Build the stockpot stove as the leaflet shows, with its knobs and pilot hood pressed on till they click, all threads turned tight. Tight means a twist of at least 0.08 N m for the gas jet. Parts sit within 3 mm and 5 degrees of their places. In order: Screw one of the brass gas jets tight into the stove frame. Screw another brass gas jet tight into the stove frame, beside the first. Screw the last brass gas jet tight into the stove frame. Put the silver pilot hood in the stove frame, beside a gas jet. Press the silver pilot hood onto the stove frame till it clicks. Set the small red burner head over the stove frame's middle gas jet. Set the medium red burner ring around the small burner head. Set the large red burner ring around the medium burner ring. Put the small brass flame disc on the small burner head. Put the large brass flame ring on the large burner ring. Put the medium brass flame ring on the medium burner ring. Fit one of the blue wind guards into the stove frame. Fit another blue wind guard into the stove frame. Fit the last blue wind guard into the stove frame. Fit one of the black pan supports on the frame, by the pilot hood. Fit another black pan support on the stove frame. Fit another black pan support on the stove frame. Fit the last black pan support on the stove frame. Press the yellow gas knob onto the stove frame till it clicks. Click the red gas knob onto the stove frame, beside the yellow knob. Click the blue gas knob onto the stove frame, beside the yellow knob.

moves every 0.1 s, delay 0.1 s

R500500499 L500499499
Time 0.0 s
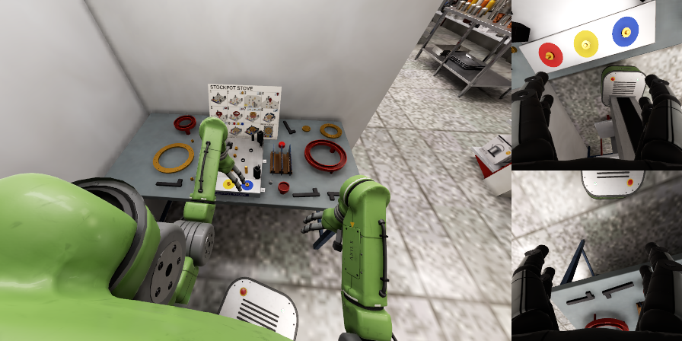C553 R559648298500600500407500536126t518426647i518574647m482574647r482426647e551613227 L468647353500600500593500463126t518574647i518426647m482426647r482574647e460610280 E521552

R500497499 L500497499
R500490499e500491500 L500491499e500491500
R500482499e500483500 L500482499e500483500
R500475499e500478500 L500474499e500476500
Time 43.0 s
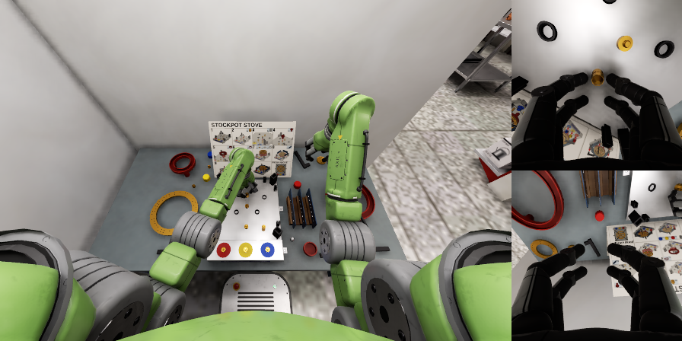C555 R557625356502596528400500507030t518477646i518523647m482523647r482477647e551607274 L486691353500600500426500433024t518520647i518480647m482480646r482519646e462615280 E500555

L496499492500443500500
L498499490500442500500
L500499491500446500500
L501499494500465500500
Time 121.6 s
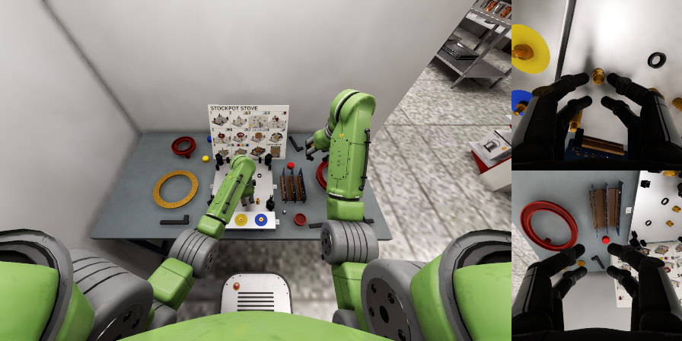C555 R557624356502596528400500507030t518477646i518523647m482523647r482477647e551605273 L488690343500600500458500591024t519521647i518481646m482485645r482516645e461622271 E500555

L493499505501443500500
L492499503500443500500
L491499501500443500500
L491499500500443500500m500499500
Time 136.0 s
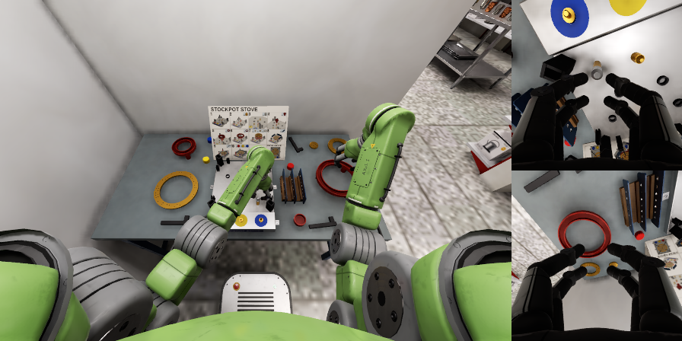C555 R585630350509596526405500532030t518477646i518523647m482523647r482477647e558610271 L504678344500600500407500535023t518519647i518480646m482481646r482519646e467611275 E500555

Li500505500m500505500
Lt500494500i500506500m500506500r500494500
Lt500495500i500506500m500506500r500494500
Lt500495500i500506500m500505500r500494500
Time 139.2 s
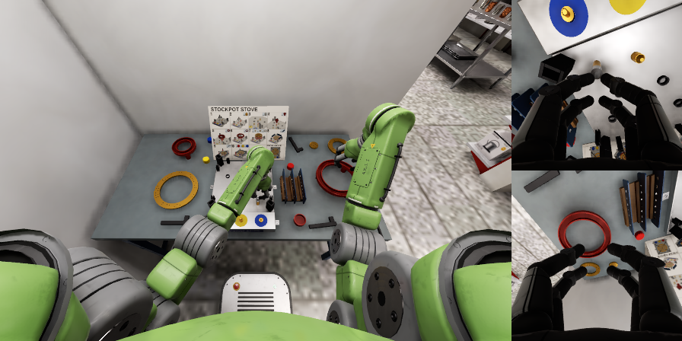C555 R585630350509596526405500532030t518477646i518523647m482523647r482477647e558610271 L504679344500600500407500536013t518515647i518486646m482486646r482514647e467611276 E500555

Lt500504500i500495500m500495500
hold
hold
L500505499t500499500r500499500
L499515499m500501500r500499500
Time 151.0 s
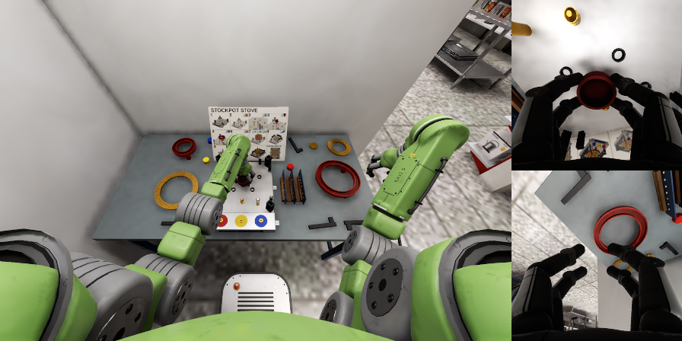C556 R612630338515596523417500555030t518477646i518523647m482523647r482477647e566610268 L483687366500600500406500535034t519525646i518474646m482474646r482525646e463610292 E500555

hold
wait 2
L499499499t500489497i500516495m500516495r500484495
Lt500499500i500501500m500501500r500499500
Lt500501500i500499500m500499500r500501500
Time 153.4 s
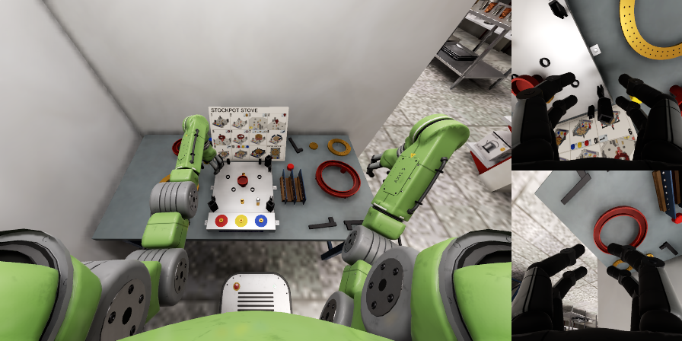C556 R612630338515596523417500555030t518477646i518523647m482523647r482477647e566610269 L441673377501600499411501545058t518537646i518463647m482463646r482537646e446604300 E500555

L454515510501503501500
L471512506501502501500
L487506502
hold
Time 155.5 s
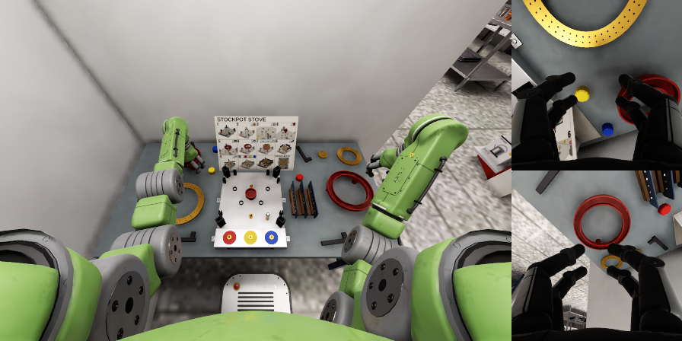C556 R612630338515596523417500555030t518477646i518523647m482523647r482477647e566610269 L421680382500600500413500550058t518537646i518463647m482463646r482537646e437603307 E500555

B547529499
B542526499
B536522499
B527516499
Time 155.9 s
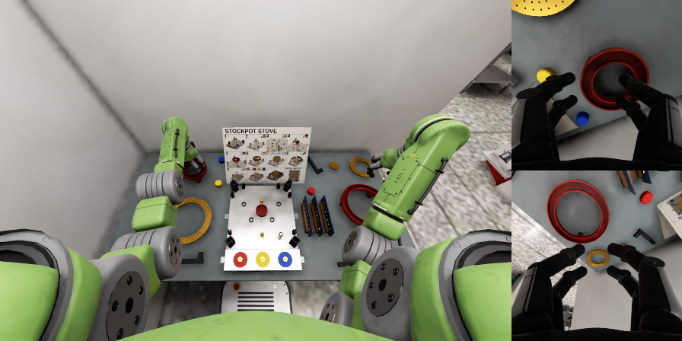C556 R612630337515596523417500556030t518477646i518523647m482523647r482477647e566610267 L422680381500600500413500550058t518537646i518463647m482463646r482537646e438603305 E500555

B517510499
hold
hold
hold
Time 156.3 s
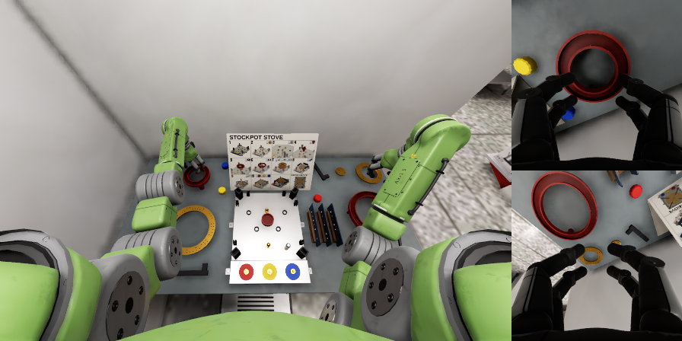C556 R612630336516596523417501556030t518477646i518523647m482523647r482477647e567610266 L422680380500600500413500550058t518537646i518463647m482463646r482537646e438603304 E500555

hold
hold
hold
hold
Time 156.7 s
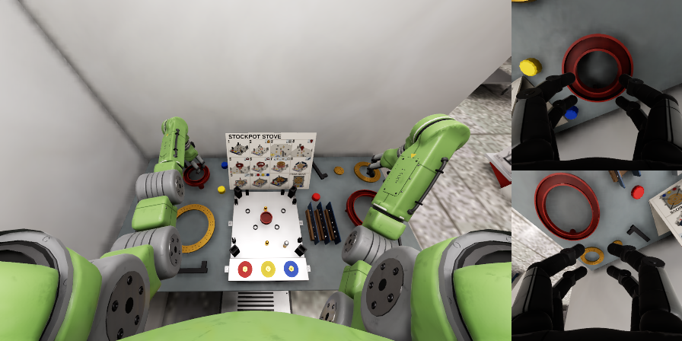C555 R611630338515596523417500555030t518477646i518523647m482523647r482477647e565610270 L421679382500600500413500550058t518537646i518463647m482463646r482537646e436603308 E500555

hold
hold
hold
Lt500501500m500499500e499492503
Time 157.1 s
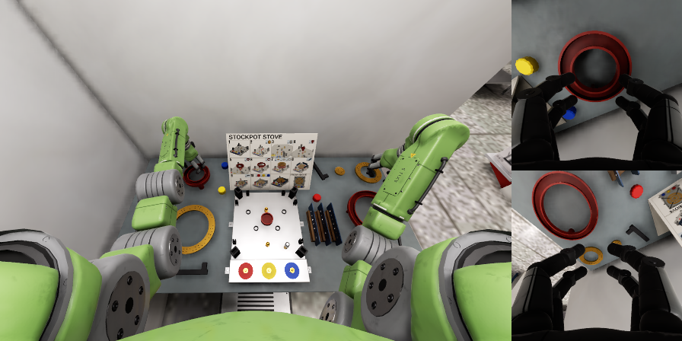C556 R612630338515596523417500555030t518477646i518523647m482523647r482477647e566610268 L421679381500600500413500550058t518537646i518463647m482463646r482537646e437603306 E500555

L497499499t500506500i500494500m500494500r500506500
L495500501t500512500i500488500m500488500r500512500
L496502500t500516500i500484500m500484500r500516500
L498499500t500517500i500482500m500482500r500518500
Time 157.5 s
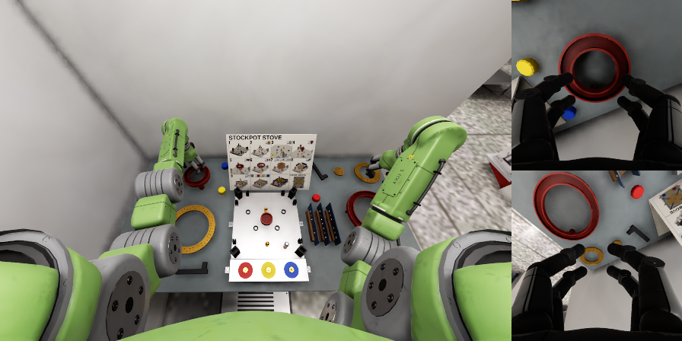C555 R612631338515596523417500555030t518477646i518523647m482523647r482477647e566611269 L420681382500600500413500550069t518543646i518458647m482458647r482542647e436603308 E500555

Lt500517500i500482500m500482500r500518500
Lt500517500i500482500m500482500r500518500
Lt500514500i500485500m500485500r500515500
hold
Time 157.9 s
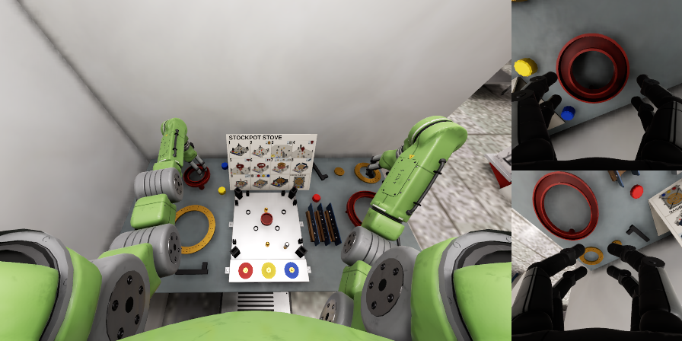C556 R612631338515596523417500555030t518477646i518523647m482523647r482477647e566611268 L420681382500600500413500550108t518563647i518438647m482438647r482562647e436602307 E500555

hold
L499498500
hold
hold
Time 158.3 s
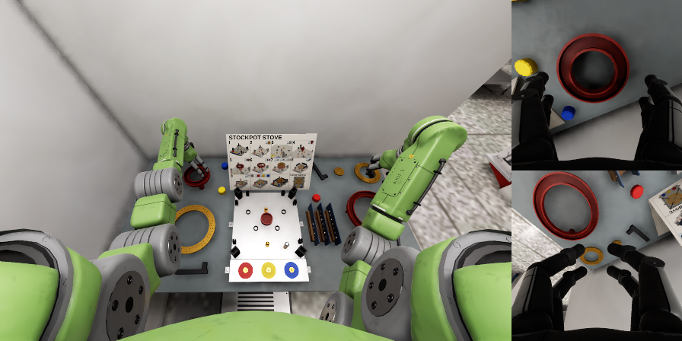C556 R612631338515596523417500555030t518477646i518523647m482523647r482477647e566611268 L420681382500600500413500550126t518574647i518426647m482426647r482574647e436602308 E500555

hold
Lt500502499i500498499m500498499r500501499
Lt500509495i500491495m500491495r500509495
Lt500519488i500481489m500481489r500519489
Lt500523484i500476485m500476485r500524485
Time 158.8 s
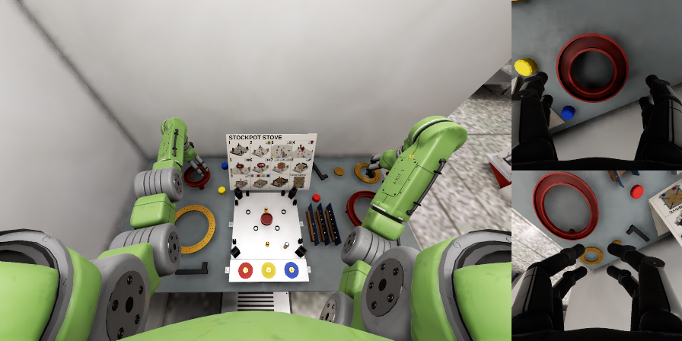C556 R612631338515596523417500555030t518477646i518523647m482523647r482477647e566611268 L420680382500600500413500550126t518575646i518425647m482425646r482575646e436602308 E500555

Lt500518486i500480486m500480486r500520486
hold
hold
hold
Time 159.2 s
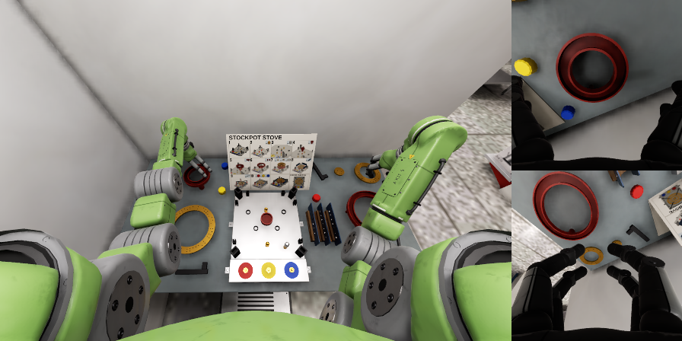C556 R612631338515596523417500555030t518477646i518523647m482523647r482477647e566611268 L420680382500600500413500550126t518600628i518399630m482400630r482600630e436602308 E500555

hold
L502510495t500494504i500506504m500506504r500494504
L503521493t500489509i500512508m500512508r500487508
L503529493500499500500t500489509i500512508m500513508r500487509
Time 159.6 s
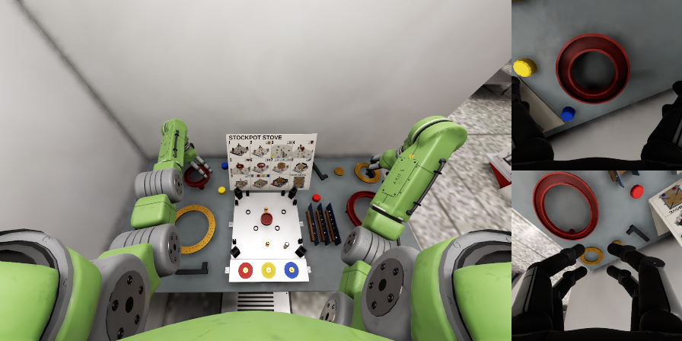C556 R612631338515596523417500555030t518477646i518523647m482523647r482477647e566611268 L420683381500600500413500550126t518598630i518401631m482401631r482599631e436603307 E500555

L502528496t500494505i500510506m500510506r500495503
L501524497t500495503i500502500m500502501r500497502
L500517497i500503502m500502502r500497502
L500508498t500496502i500509505m500507504r500490505
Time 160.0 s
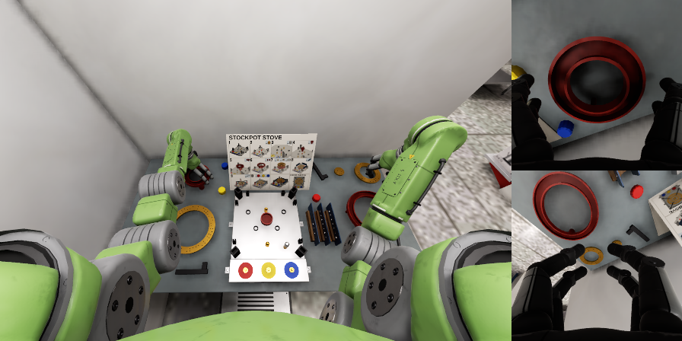C556 R612631338515596523417500555030t518477646i518523647m482523647r482477647e566611268 L421694380500600500413500549126t518588637i518411637m482411637r482590637e436607308 E500555

L500503498t500500501i500502501m500502501r500498501
L500499499t500495503i500509504m500511505r500490505
Lt500501500i500497498m500498499r500503499
Lt500498501i500499500m500500501r500500501
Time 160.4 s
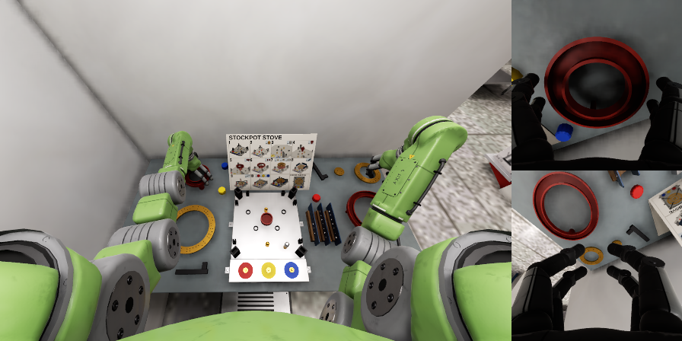C556 R612631338515596523417500555030t518477646i518523647m482523647r482477647e566611268 L421696380500600500413500549126t518586639i518417640m482416640r482584640e436607308 E500555

Lt500494504i500503503m500503503r500497503
Lt500488507i500509506m500511506r500489506
Lt500489506i500511506m500513505r500487505
Lt500491503i500511504m500512503r500487503
Lt500494501i500511502m500508501r500492501
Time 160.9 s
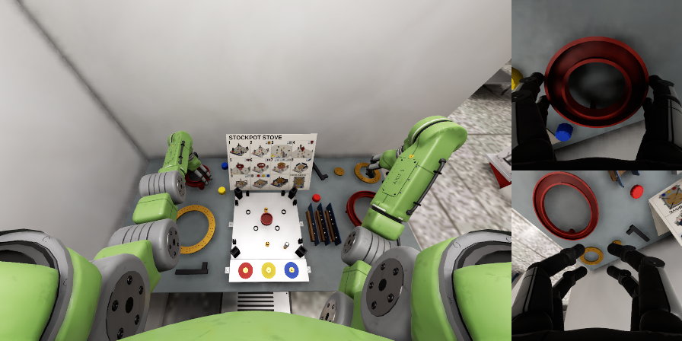C556 R612631338515596523417500555030t518477646i518523647m482523647r482477647e566611268 L421696380500600500413500549126t518575646i518423645m482425645r482575645e436607308 E500555

Lt500497501i500507503m500512504r500488504
Lt500486504i500528507m500534506r500465506
Lt500470506i500550506m500555503r500444503
Lt500464505i500558503m500563499r500437499
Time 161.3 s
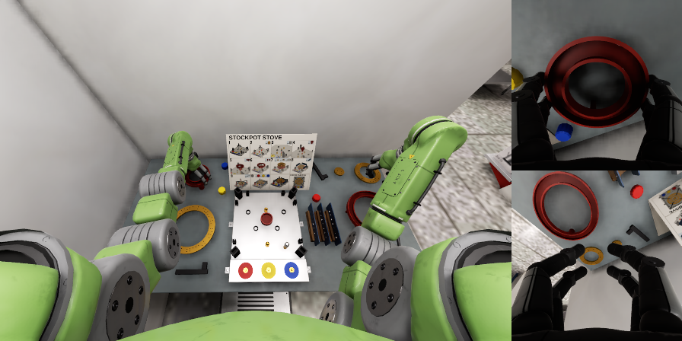C556 R612631338515596523417500555030t518477646i518523647m482523647r482477647e566611268 L421696380500600500413500549126t518572646i518427646m482429646r482572646e436607308 E500555

L500497498m500561498r500436499
L500489497
L502479494501497500500
L507470482501487500500
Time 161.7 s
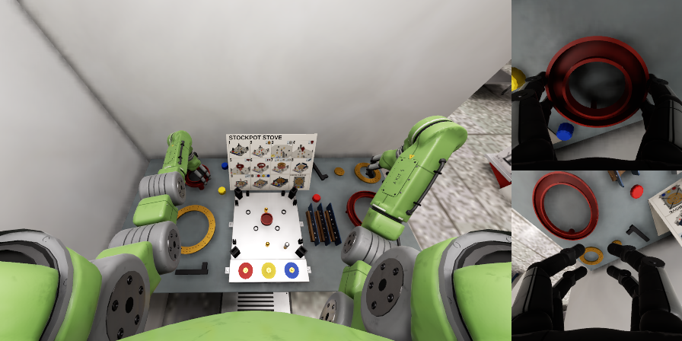C556 R612631338515596523417500555030t518477646i518523647m482523647r482477647e566611268 L421694379500600500413500549126t519571647i518429647m482430646r482571646e437607307 E500555

L514465466500477500500
L524460457500467500500e515507454
L532456459501460499500
L541456465501455499500
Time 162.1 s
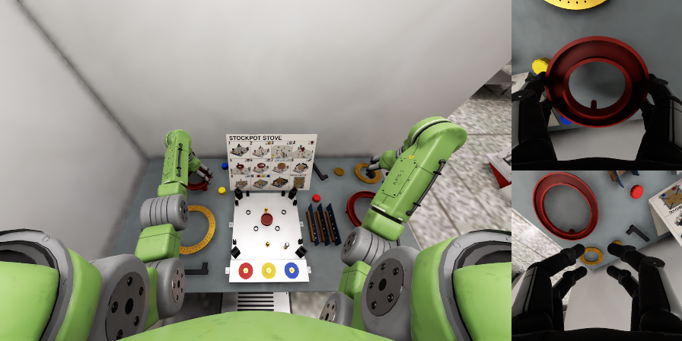C556 R612632337515596523417500556030t518477646i518523647m482523647r482477647e566612268 L428681366499600501401499514126t519571647i518429647m482430646r482571646e441612291 E500555

L546458472501452498500
L551460477501452498500e517488475
L554464477500452497500e516496479
L558471475500454497500e516502481
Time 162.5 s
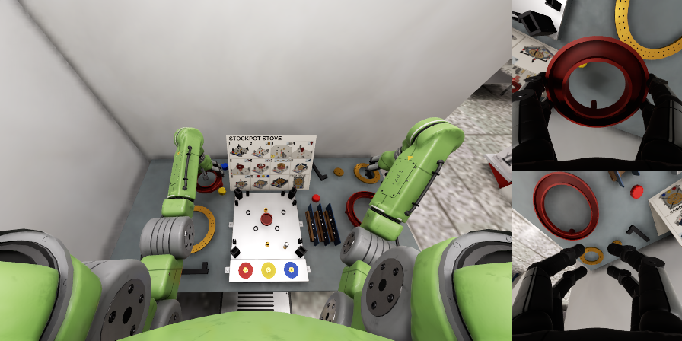C555 R612633338515596523417500556030t518477646i518523647m482523647r482477647e566612268 L447665355499600504414501449126t519571647i518429647m482430646r482571646e449608276 E500555

L560478473500456496500e515504482
Re501500501 L561485471500459496500e514507484
L562491471499461496500t498465504i501555502m501560498r501436498
L562497470499463496500i501555502m501560498r501437498
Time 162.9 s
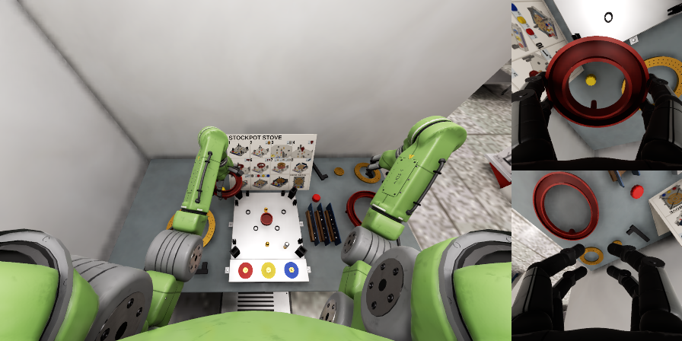C555 R612631338515596523417500555030t518477646i518523647m482523647r482477647e566611268 L471656344500600506460505409126t519571647i518429647m482430646r482571646e455609268 E500555

L562501470499463496500i501555502m501561498r501437498
L559508468498463497500i501555502m501561498r501437498
R499499499 L557515466497463497500i501555502m501561498r501437498
L549527465497464498500i501555502m501561498r501436498
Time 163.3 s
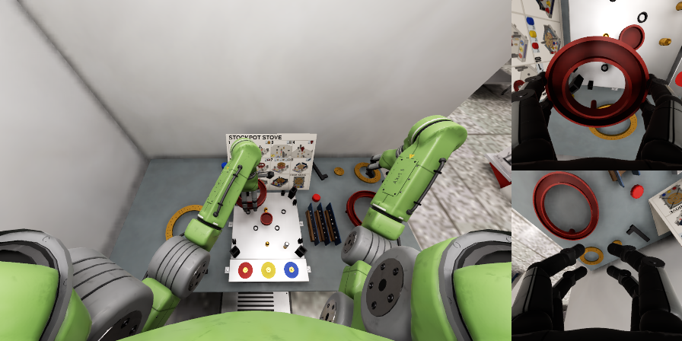C555 R612631338515596523417500556030t518477646i518523647m482523647r482477647e565611269 L496658332501600505512505401126t519571647i518429647m482430646r482571646e459607262 E500555

L538537466497465499500i501555502m501561498r501436498
L525537471497472500500i502555502m501561498r501436498
L516530478497480500500i502555502m502561498r501436498
L509517487498488500500i502555502m502561498r502436498
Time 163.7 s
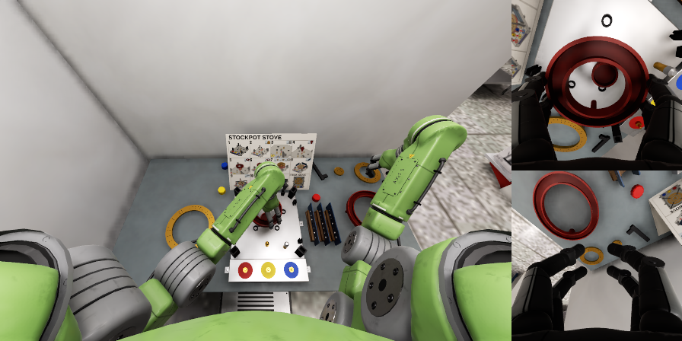C555 R611631338515596523417500555030t518477646i518523647m482523647r482477647e565611269 L510672320499600501554501416126t519571647i518429647m482430646r482571646e462609259 E500555

Li502555502m502561498r502436498
Li502555502m502561498r502436498
L499498499i502555502m502561498r502436498
Li502555502m502561498r502436498
L498506498501501499500i502554502m502561498r502436498
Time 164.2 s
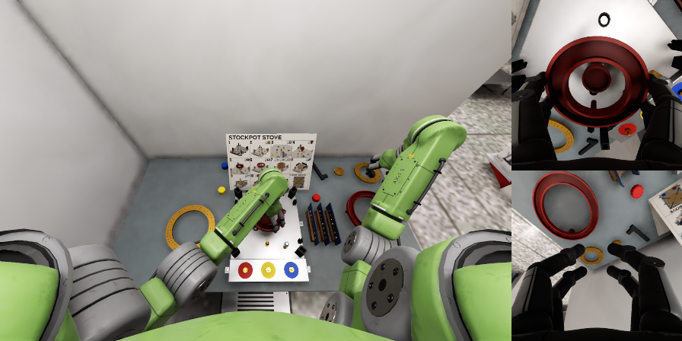C555 R612631338515596523417500555030t518477646i518523647m482523647r482477647e565611269 L512676318499600500560500420126t519571647i518429647m482430646r482571646e463610259 E500555

L498515498501502499500i502554502m502561498r502436498
L497521498i502554502m502560498r502436498
L499519499i502554502m502560498r502436498
L499516499i502554502m502560498r502436498
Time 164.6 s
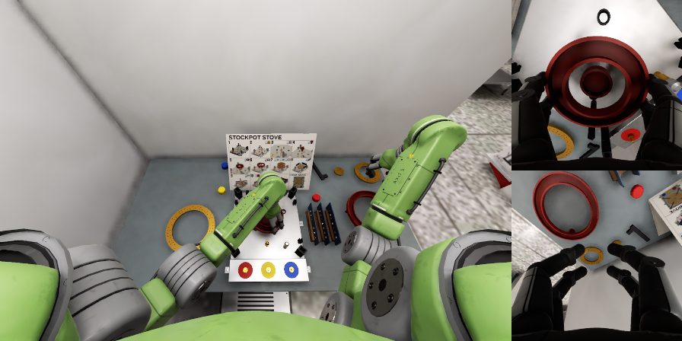C555 R612631338515596523417500555030t518477646i518523647m482523647r482477647e565611269 L512682318500600500559500419126t519571647i518429647m482430646r482571646e462612258 E500555

L499512499t498465504i502554502m502561498r502436498
L499506499i502554502m502560498r502436498
Li502554502m502560498r502436498
Li502554502m502560498r502436498
